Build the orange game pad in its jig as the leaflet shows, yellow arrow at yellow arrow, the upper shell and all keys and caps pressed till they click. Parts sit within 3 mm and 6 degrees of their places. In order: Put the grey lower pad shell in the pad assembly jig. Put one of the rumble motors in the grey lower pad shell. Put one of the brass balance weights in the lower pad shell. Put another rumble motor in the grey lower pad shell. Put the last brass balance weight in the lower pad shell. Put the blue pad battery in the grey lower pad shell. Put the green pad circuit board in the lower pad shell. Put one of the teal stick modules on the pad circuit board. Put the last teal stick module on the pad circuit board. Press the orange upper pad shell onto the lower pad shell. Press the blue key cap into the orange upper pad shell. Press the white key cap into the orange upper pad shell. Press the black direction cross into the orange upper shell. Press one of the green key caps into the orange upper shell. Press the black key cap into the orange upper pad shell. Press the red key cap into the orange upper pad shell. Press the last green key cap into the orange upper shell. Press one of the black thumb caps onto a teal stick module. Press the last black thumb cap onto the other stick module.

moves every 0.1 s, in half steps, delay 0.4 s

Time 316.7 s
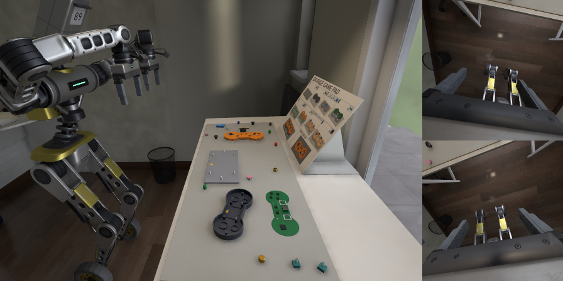C526 R423552454500600500484500401110e386508393 L427555521500600500484500401110e405511589

hold
B501500496
B503500485
B505500471
B508500457
R500500498 L500500498 B510499445
L502500498 B511499437
R499500496 B512499431
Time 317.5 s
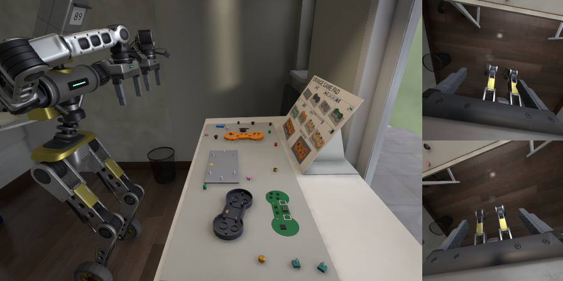C526 R423552451500600500481500402110e384508392 L429555518500600500481500402110e408511587

L500500498 B513499428
B513499429
B512500433
B511500440
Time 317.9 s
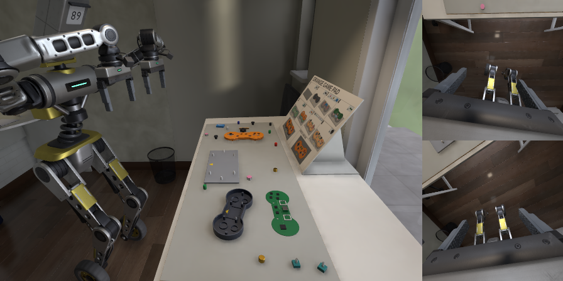C526 R418552434500600500464500407110e372508384 L436555499500600500464500407110e426510573

B509500450
R500500502 L500500502 B507499461
B504499475
R500500502 B502500489
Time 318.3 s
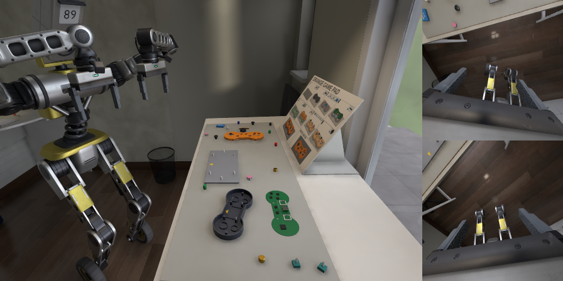C526 R410552417500600500447500415110e352508376 L440555477500600500447500415110e446510548

L501500504 B506500498
R502500502 B515500501
B527500501
B539500500
